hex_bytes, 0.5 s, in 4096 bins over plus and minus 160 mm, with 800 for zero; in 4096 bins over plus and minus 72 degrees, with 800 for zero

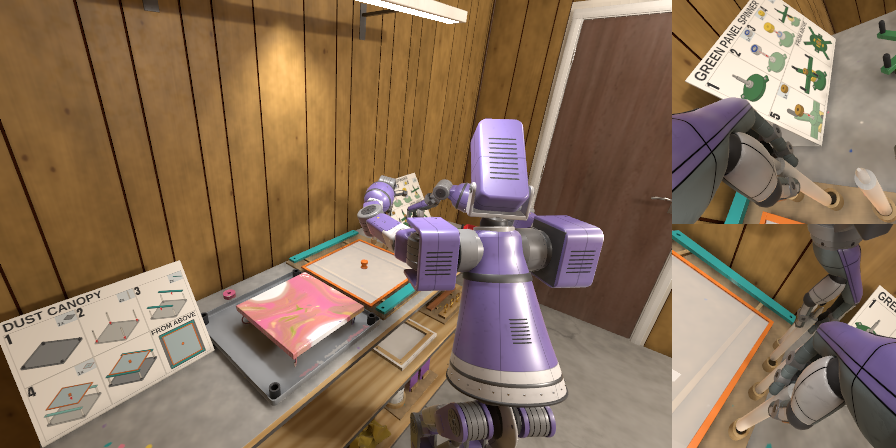R 360 606 1369, 0 100 0, -72 0 69, 8, tips 15 34 124, 24 53 125, 6 61 126, -10 40 59. L 254 606 1475, 0 100 1, -16 1 -99, 10, tips 15 -33 124, 24 -58 126, 6 -58 125, -10 -42 57. Base. Camera 1644, 0 40 92, 100 -1 0

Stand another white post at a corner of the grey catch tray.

6975A152674F7B993AFFF80E8217EF7FD7F37F98027F27F78008117E384BA3E5C789A7A293AFFF800800800800800800800800800800800800800800800
